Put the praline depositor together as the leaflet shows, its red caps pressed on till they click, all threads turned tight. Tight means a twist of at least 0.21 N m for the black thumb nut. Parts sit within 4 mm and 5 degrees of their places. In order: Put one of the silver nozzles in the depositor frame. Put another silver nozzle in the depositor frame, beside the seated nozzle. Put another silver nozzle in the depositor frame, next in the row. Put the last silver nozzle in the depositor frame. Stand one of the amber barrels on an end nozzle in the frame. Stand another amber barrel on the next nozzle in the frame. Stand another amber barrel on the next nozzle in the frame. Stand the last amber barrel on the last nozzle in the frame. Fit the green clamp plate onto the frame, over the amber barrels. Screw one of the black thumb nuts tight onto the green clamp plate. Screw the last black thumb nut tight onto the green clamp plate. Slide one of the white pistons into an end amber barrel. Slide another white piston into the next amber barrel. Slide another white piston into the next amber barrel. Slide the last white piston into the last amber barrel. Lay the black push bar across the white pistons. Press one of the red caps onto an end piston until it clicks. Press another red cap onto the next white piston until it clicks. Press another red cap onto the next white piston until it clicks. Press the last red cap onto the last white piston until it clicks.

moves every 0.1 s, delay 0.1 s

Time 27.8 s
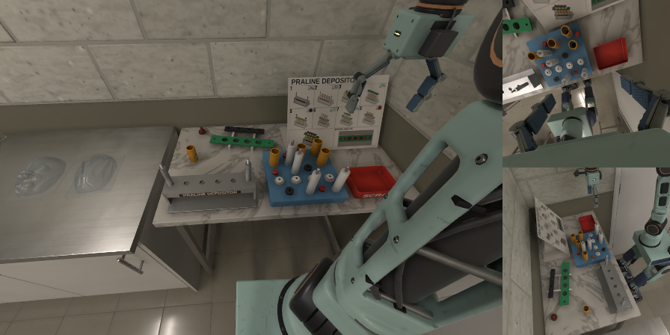C547 R578556349500600500600500502138e541500269

hold
R500498500
R500491500e500491500
R500483500e500482500
R500477500e500478500
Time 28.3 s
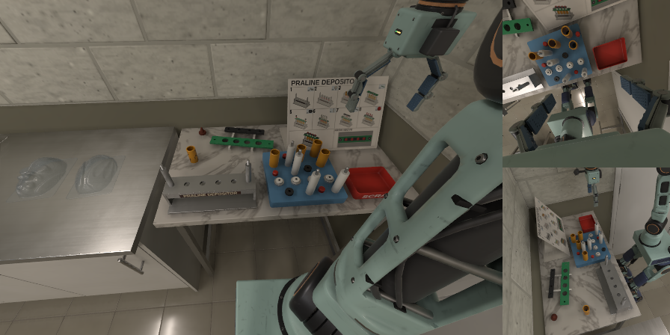C547 R578556349500600501600500502138e541500269

R500474500e501479501
R500476500e501480501
R500480500e500480500
R500481500e500480500
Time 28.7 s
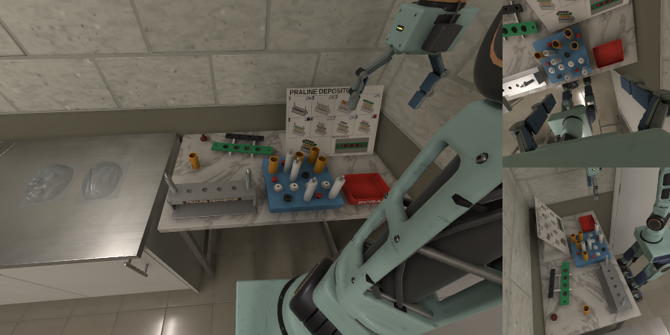C547 R578555348500600500600500503138e541500270

R500481500e500479500
R500484500e499479499
R500491500e499484499
hold
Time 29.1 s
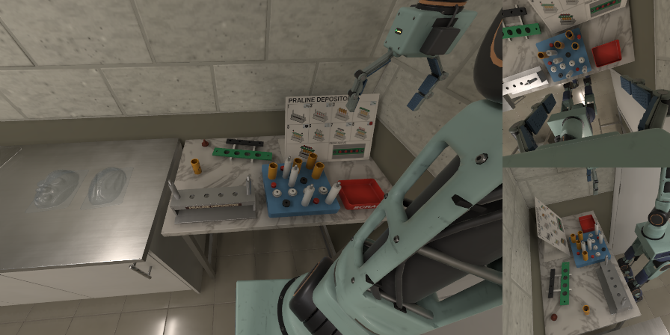C547 R578556349500600501600500502138e541500269

hold
hold
hold
hold
B501502500
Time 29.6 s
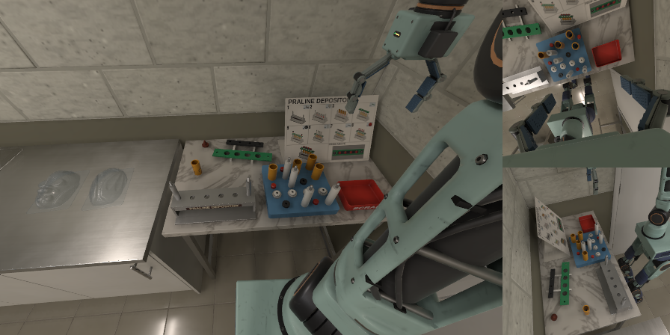C547 R577556349500600500600500503138e541500269

B504508502
B508515503
B512522505
B514528506
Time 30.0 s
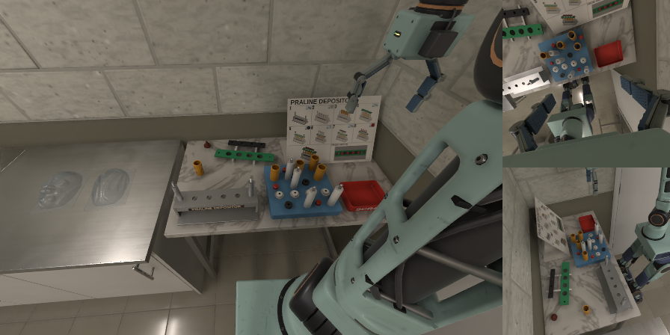C547 R577556349500600501600500503138e539500270

B516531507
B517532507
B517532507
B515529506
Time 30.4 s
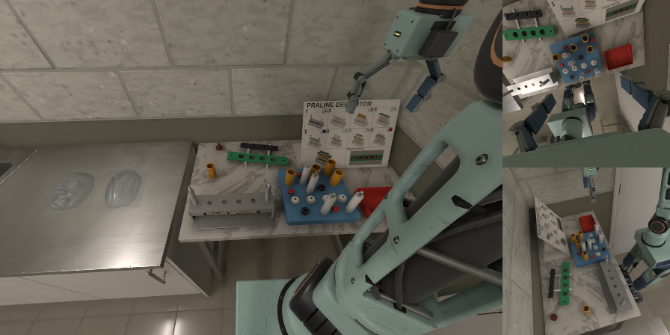C547 R578556348500600500600500503138e539500270

B513525505
B510520504
B506513503
hold
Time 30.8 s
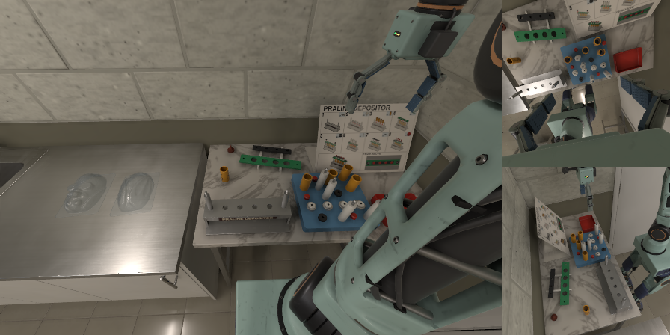C547 R578556348500600500600500503138e540500269

hold
hold
hold
hold
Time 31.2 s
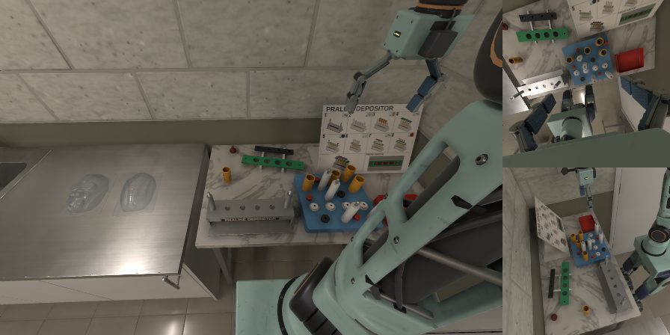C547 R577556349500600500600500503138e540500269

hold
hold
hold
R499503500499500500500
R499508500498499500500
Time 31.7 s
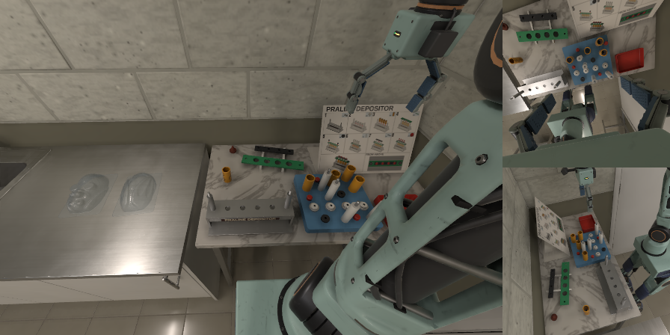C547 R577557348500600500600500502138e541500270

R499514500497497501500
R498519499495496502500
R497525498493496502500e512502507
R495529497493495502500e515503506
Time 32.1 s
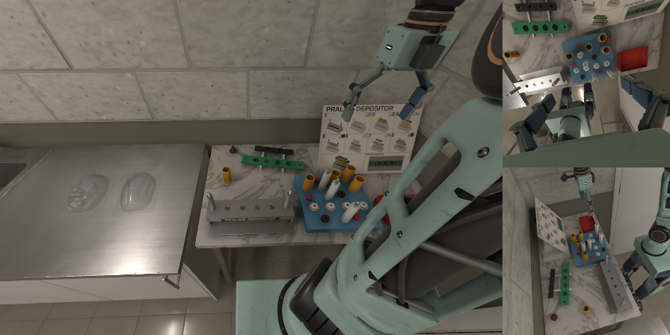C547 R576565348498600492600502508138e544500272

R494531495493494502500e516504506
R492534493492492503500e518505507
R492534492492491504500e520505507
R491534490493490504500e522506504
